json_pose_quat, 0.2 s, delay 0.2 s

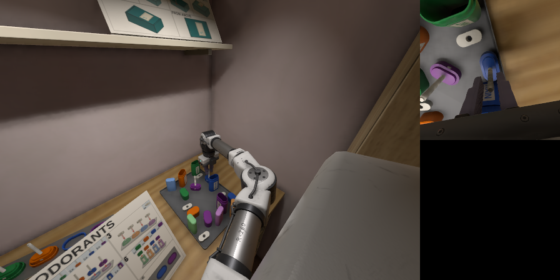R 687 -465 85, 0 -1 -100, -3 -100 1, 22. Base. Head -42 31. Camera 237 -61 651, 64 -58 -51, -67 -74 0
{"arm": {"position": [0.687, -0.465, 0.085], "rotation": [0.003, 1.000, -0.017, 0.000], "gripper": 0.022}, "base": [0.000, 0.000, 0.000], "head": [-0.740, 0.534]}

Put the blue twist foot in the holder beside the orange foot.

{"arm": {"position": [0.687, -0.465, 0.079], "rotation": [0.004, 1.000, -0.018, 0.000], "gripper": 0.007}}
